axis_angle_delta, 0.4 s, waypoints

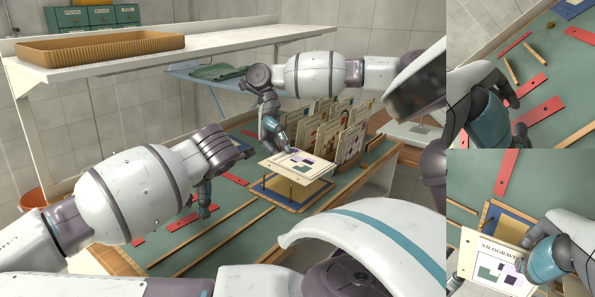R 664 -123 112, -96 -12 -26, 24 14 -96, 0, tips 25 65 148, 31 84 155, 4 86 155. L 613 201 30, 2 1 -100, -97 -25 -2, 14, tips 24 -34 133, 26 -82 135, 8 -55 93. Base. Camera -23 404 519, 82 -37 -43, -42 -91 -2

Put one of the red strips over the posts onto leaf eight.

right position: 0.0 0.0 0.0; thumb: -0.1 1.2 -0.6; index: -0.1 -1.7 -0.5; middle: 0.1 -0.7 -0.3
left position: 0.1 0.0 -2.2; thumb: 0.0 0.0 0.0; index: 0.0 0.0 0.0; middle: 0.0 0.0 0.0
base: 0.0 0.0 0.0
